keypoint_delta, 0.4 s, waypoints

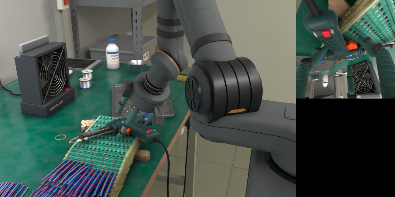R -66 477 915, -39 80 45, -43 28 -86, 93. Base. Camera 555, 0 40 92, 100 1 0

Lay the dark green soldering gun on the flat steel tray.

R507467490528514495517514489
